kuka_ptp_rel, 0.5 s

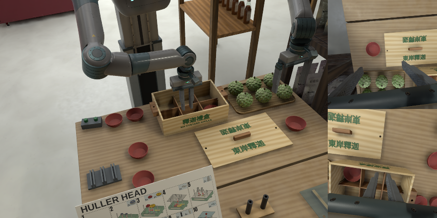R joints 64 12 -99 100 -118 81 -82, 472 35 865, 0 1 -100, -10 -99 -1, 26. L joints 71 56 -87 85 80 -76 30, 624 441 948, 0 0 -100, 0 -100 0, 128. Torso joints 867. Base. Camera 1349 -341 1692, -72 22 -66, 35 93 -8

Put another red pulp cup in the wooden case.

R: PTP_REL {A1 1.31, A2 14.65, A3 -0.77, A4 4.85, A5 0.65, A6 -4.54, A7 -8.86}
L: PTP_REL {A1 -0.03, A2 0.02, A3 0.01, A4 -0.07, A5 0.04, A6 0.04, A7 -0.10}
